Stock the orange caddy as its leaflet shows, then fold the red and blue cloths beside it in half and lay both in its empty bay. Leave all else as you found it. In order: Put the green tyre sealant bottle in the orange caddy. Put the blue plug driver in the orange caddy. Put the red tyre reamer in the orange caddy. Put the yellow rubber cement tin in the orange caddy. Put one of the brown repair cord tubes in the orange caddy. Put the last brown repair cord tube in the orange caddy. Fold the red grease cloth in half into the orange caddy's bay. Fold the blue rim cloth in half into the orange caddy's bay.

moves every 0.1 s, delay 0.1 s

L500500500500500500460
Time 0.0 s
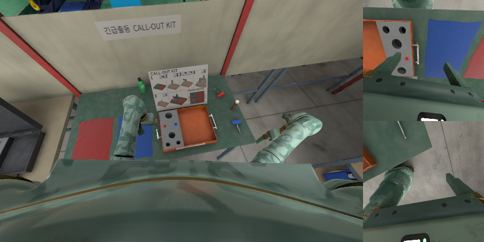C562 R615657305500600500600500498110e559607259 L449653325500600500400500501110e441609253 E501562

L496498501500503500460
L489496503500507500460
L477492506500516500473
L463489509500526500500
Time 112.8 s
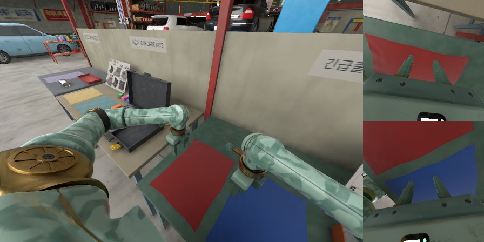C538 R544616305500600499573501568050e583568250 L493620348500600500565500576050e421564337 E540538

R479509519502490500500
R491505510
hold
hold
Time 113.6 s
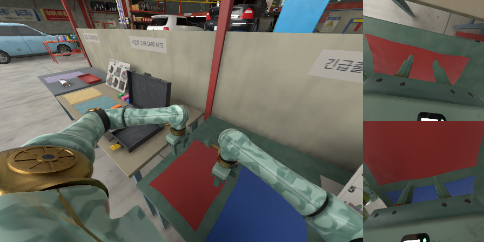C538 R536620312500600500565500576050e576570253 L493620348501600500565500576050e421564337 E540538

R502521497 L500519497500501501500
R502531496500501500500 L499529495
R503535495 L499534495500501500500
R502530496500501500500 L499529496
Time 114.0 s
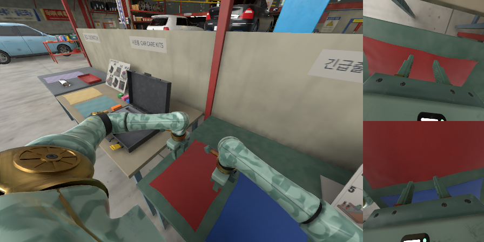C538 R537632311500600500565500576050e575577250 L493631347500600499565501576050e422569335 E540538

R500521498 L500519498
R500511499 L500510499
R500506499 L499506499
R500504500 L500503500
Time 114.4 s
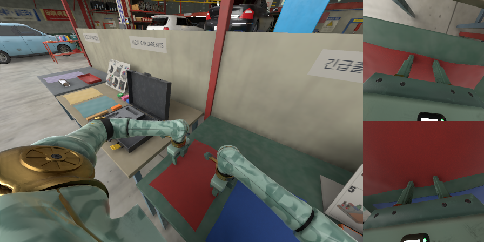C538 R537637310500600500566500575050e574580249 L493636347500600500565500576050e422571334 E540538

L500504500
hold
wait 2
R500503500500500501500 L500503500500500500500
R500502500499500501500
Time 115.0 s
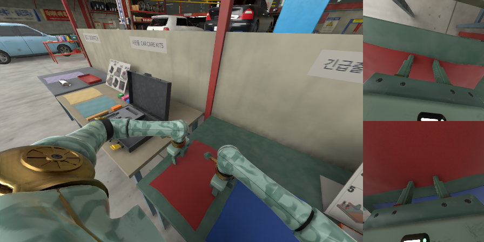C538 R537637311500600500566500576050e574580250 L493637347500600500565500576050e422571334 E540538

L500502500
hold
hold
hold
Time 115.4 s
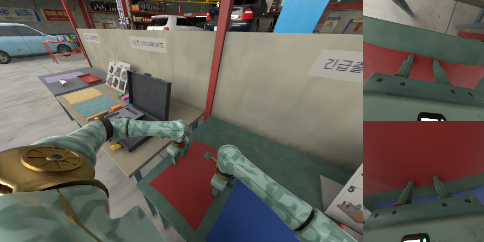C538 R537637311499600499566501575050e574579250 L493636347500600500565500576050e422571334 E540538

R500503500500500500496 L500503500500500500496
hold
R500503499499500501496 L499503499500500500496
hold
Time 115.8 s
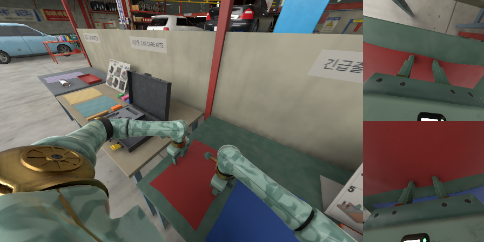C538 R537637311499600499566501576043e574579250 L493637347500600500565499576043e422571334 E540538

R500503499500500500496 L500503500500500500496
R500503499
R500503499499500500496 L500503500500500500496
hold
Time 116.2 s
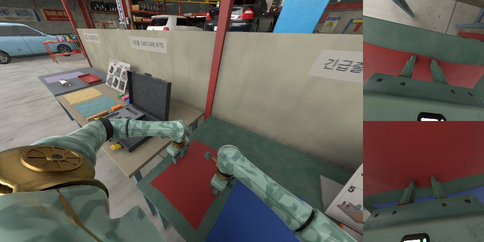C538 R537637311500600499565501576036e574579250 L493637347500600500565499576036e422571334 E540538

R500503500499501500496 L500503500500500500496
hold
R500503499500500501496 L500503500500500500496
hold
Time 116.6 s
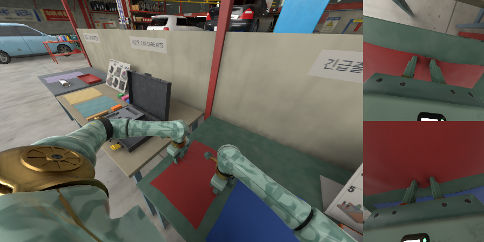C538 R537637311499600499566501575030e574579250 L493637347500600500565499576030e422571334 E540538

R500503499500500500496 L500503500500500500496
R500503499499500500500
R500503499499500500496 L499503500500500500496
hold
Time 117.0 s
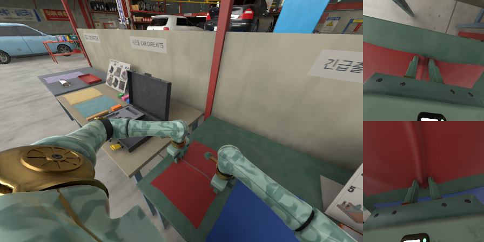C538 R537637311499600499566501576023e574579249 L493636347501600500565499576023e422571334 E540538

R500503499500500500496 L500503500500500500496
hold
R500503500499500500496 L500503501500500500496
hold
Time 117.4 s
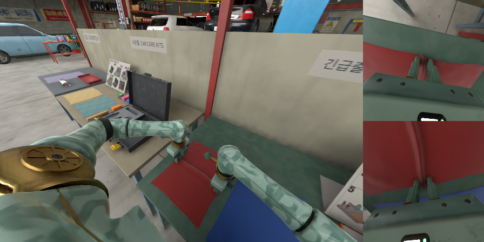C538 R537637311499600499565501576016e574580250 L493637347501600500565499576017e422571334 E540538

R501503500499501500496 L500503500500500500496
hold
R500503499500500500497 L499503500500500500496
hold
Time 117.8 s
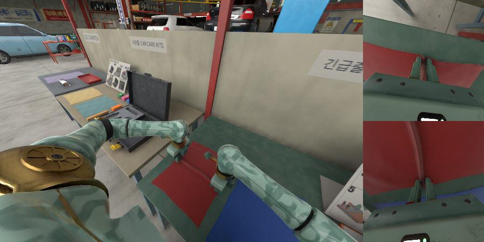C538 R537637311500600499566501575010e574579250 L493636347501600500565499576010e422571334 E540538

R500503499500500501497 L500503501500500500497
hold
R501503500499500500497 L500503500500500500497
hold
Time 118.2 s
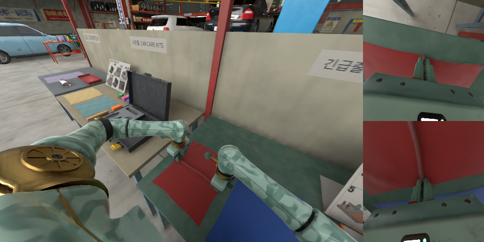C538 R537637311499600499566501576002e574580249 L493637347501600500565499576002e422571334 E540538

hold
hold
R501500500 L499499500
R501494500500500500506 L499494500500500501506
R501480500 L500480500
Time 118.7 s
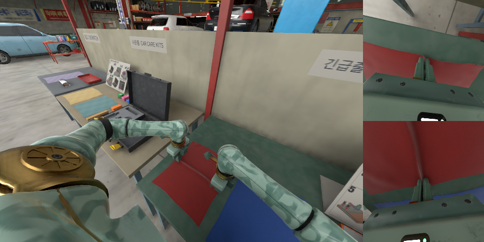C538 R537636310499600499565502576003e574579249 L493636346501600500565499576002e422571334 E540538

R500465499 L500465500
R500452499 L500451499
R500444500 L500443499500500500500
R500439500 L501439499
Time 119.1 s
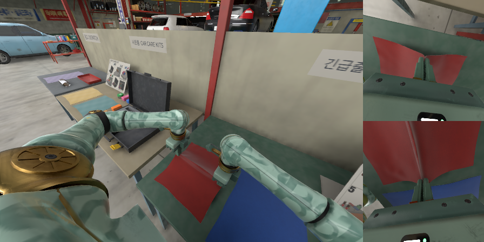C538 R537618311499600500565501576003e579569252 L493617346501600501565499576002e420562337 E540538

R500438498499502500500 L502438499499501500500
R498439491499505500500 L506438498499506500500
R497440483499510500500 L511439497500510500500
R496441474499516500500e516448497 L518441495500516501500
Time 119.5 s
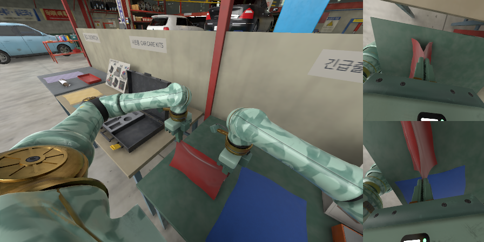C538 R536593307499600500571501571003e584549255 L495592346501600501571499571002e424551341 E540538

R494442468499520500500e514445493 L524441493500520501500
R493443466499522500500e511442489 L527442491499522500500e533464511
R492442466499523500500e507437485 L528441490500523500500e531454507
R490444468499522500500e501441484 L527444489500522500500e530449502
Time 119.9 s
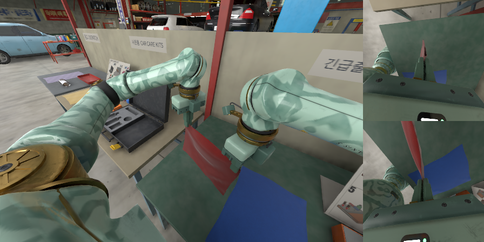C538 R533569294499600500589501546003e589526251 L505568342500600500589500546002e436536345 E540538

R490447472499521500500 L526447488500521500500e526448497
R492460479499516500500e497470490 L520460490500516499500e519460495
R494473487499511501500e496473489 L513474493500510499500e512473496
R497488494 L506489497e505488497
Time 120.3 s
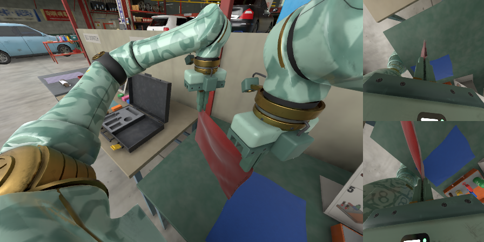C538 R530552286499600500597501525003e588509246 L514551339500600500597500524002e445519344 E540538

R499494498499502500500
L500499500
L500499500
L500500500500501500500
